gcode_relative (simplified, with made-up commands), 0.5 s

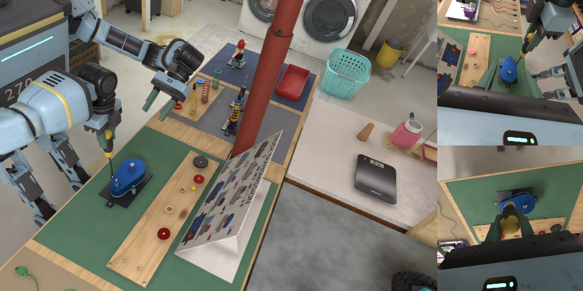R 391 -43 220, 2 -1 -100, -10 99 -1, 32. L 467 89 269, -13 -78 -61, -99 16 0, 55. Base. Camera 841 -521 884, -17 68 -71, 91 39 16

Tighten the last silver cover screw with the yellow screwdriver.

T1 G91 G1 X-0.3 Y-0.9 Z0.0 A0.5 B-0.1 C-28.6 S0.3
